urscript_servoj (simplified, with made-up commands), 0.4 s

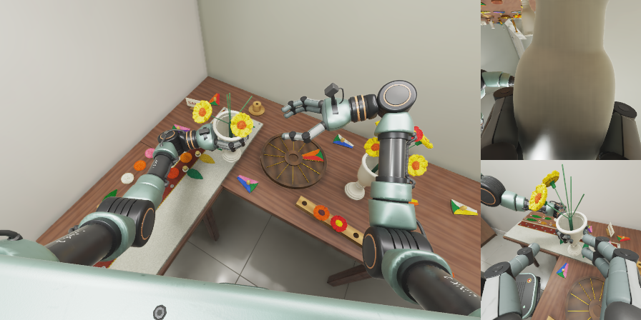R joints 27 7 91 73 -101 26, 543 -69 374, 2 90 -44, 100 -2 1, 65, tips 0 -42 146, 12 41 147, -12 41 147. L joints 28 4 45 -75 82 -28, 596 54 267, 23 -96 14, 95 26 16, 42, tips 0 34 143, 12 -22 143, -12 -29 144. Torso joints 854. Base. Camera 125 8 823, 54 6 -84, 12 -99 0
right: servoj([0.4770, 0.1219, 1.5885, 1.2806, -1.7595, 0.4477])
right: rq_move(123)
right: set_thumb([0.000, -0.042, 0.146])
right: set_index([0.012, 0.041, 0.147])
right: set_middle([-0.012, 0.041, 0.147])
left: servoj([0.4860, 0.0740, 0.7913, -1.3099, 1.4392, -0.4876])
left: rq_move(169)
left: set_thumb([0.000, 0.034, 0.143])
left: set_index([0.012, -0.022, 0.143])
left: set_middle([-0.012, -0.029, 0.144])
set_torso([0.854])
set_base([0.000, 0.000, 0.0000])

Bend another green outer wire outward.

right: servoj([0.1900, 0.2901, 1.8099, 1.1890, -1.6510, 0.5005])
right: set_index([0.012, 0.040, 0.147])
left: servoj([0.4830, 0.1476, 0.7938, -1.3295, 1.3468, -0.5315])
left: rq_move(199)
left: set_thumb([0.000, 0.003, 0.134])
left: set_index([0.012, -0.006, 0.139])
left: set_middle([-0.012, -0.003, 0.137])
